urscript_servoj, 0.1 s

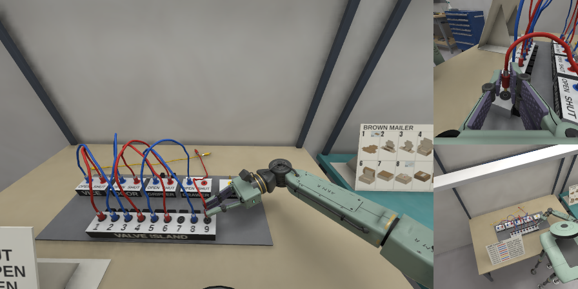R joints 87 99 -98 121 -9 77 -99, 503 28 106, -37 89 -25, 92 38 0, 14. Torso joints 618. Base. Camera 244 3 516, 82 2 -57, 3 -100 0
servoj([1.5191, 1.7293, -1.7173, 2.1138, -0.1486, 1.3478, -1.7283])
rq_move(226)
set_torso([0.618])
set_base([0.000, 0.000, 0.0000])

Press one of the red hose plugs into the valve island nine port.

servoj([1.5178, 1.7037, -1.7420, 2.1084, -0.1629, 1.3499, -1.7396])
rq_move(255)
